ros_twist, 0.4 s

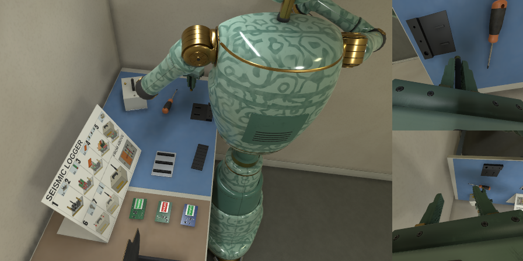R 397 -124 392, 24 47 -85, -97 1 -26, 58. L 333 241 140, 1 -2 -100, 57 82 -1, 12. Base. Camera -752 301 1040, 66 -6 -75, -4 -100 5

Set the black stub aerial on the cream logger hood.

right_twist: {linear: {x: 0.000, y: 0.000, z: 0.000}, angular: {x: 0.00, y: 0.00, z: 0.00}}
right_gripper: {position: 0.058}
left_twist: {linear: {x: 0.020, y: 0.213, z: 0.052}, angular: {x: -0.02, y: -0.01, z: 1.87}}
left_gripper: {position: 0.007}
cmd_vel: {linear: {x: 0.000, y: 0.000}, angular: {z: 0.000}}
